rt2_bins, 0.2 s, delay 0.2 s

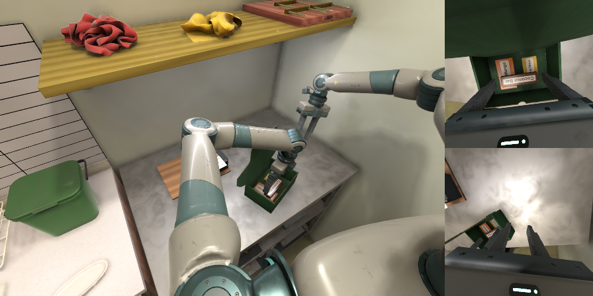R 694 -236 179, -17 20 -97, -2 -98 -20, 44. L 544 -70 73, 8 7 -99, 64 -77 0, 128. Base. Camera 50 233 809, 71 -10 -70, -15 -99 -1

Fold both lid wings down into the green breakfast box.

0 128 128 128 128 128 128 167 108 148 149 132 134 61 12 128 128 128
